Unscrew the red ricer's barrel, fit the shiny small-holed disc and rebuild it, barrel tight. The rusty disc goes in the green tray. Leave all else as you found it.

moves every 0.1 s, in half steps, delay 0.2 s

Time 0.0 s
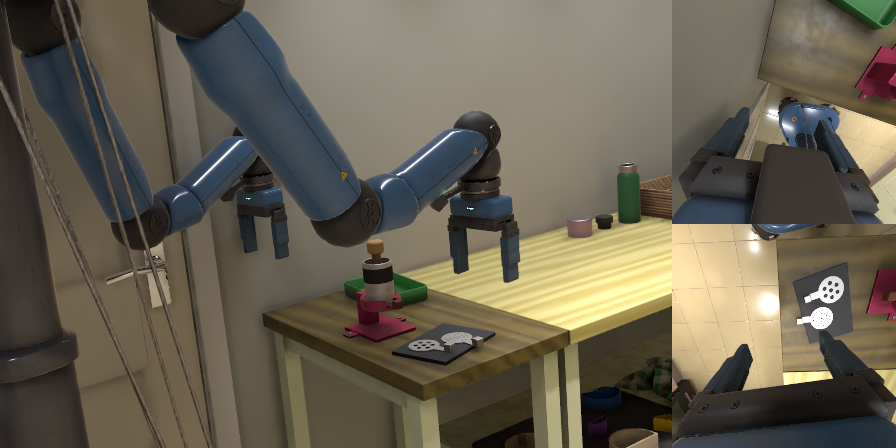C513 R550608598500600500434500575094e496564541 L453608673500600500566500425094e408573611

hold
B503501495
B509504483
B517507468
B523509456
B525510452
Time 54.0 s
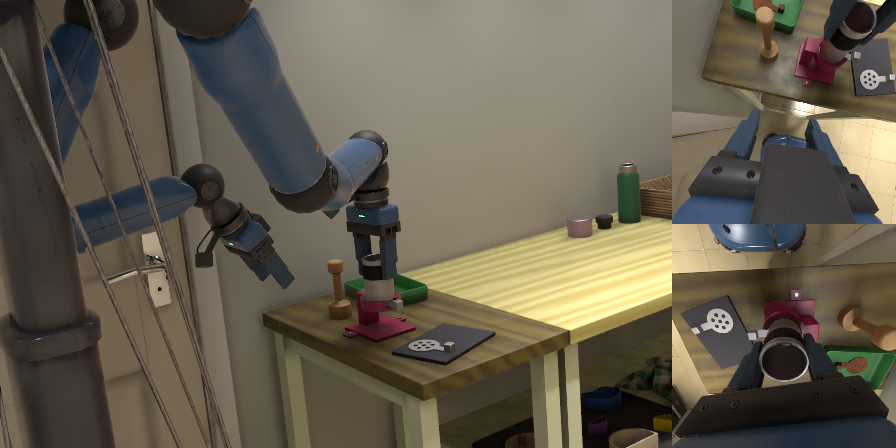C513 R507616642500600500451500587054e482556566 L461611634542584535562501422066e363564581

R502504501500610500500
R500504500500610500500 L500500500
R500504500500610500500
R500502500500610500500
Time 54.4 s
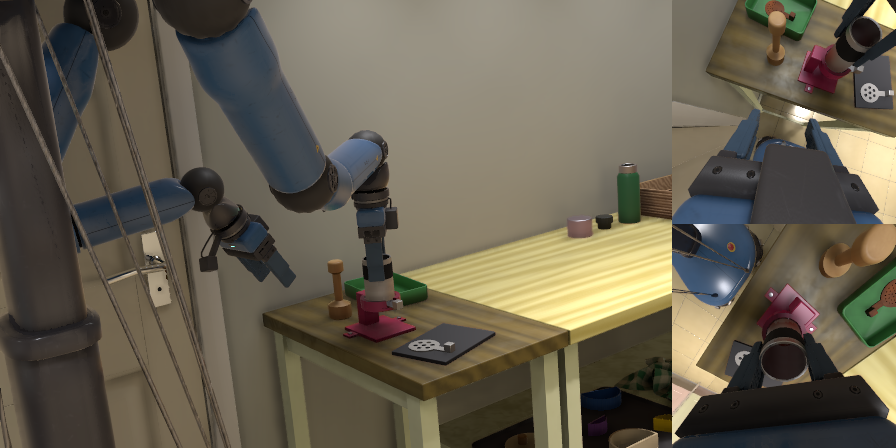C513 R507616642500600500531500595054e482555566 L461611634542582538567500426066e362564582

R500502500500610500500
R500502500500608500500
R500502500500604500500
R500500500500590500500
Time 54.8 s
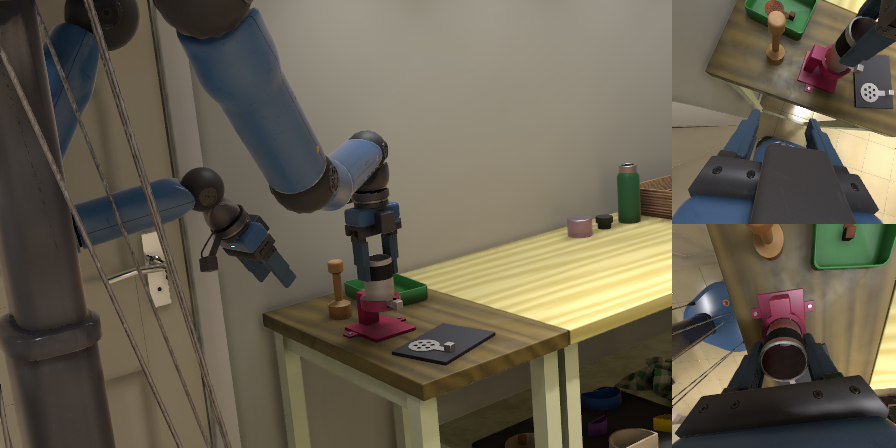C513 R507616642500600500591500541054e482556566 L461611634542582538567500426066e362564582

R500500500500570500500
R500500500500538500500
R500500500500512500500
hold
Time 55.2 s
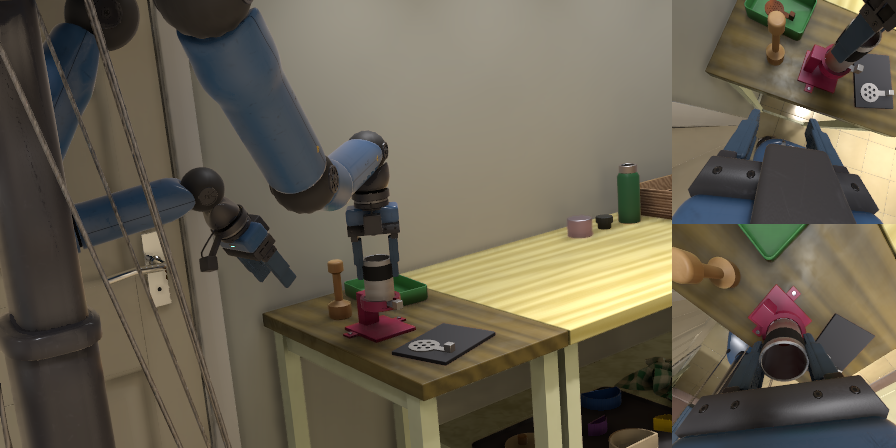C513 R507616642500600500600500491054e482556566 L461611634542582538567500426066e362564582

hold
R500500500500500500513
hold
hold
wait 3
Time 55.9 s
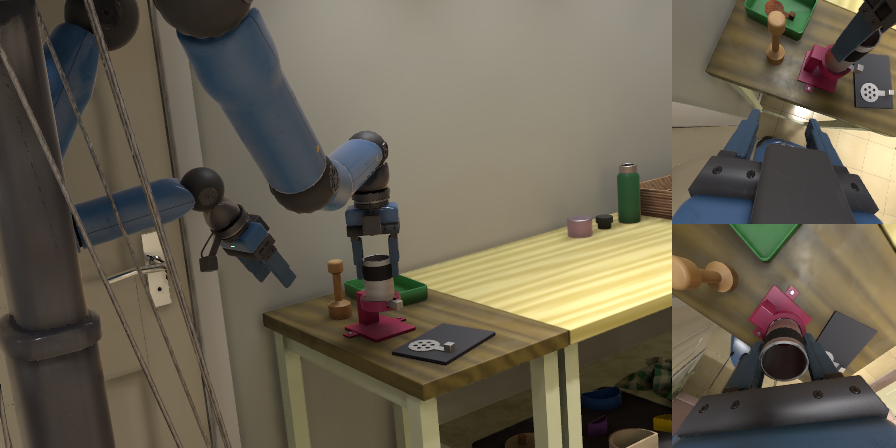C513 R507616642500600500599500490066e482556566 L461611634542582538567500426066e362564582

R500500500500476500500
R500500500500432500500
R500500500500400500500
R501500498500390500500
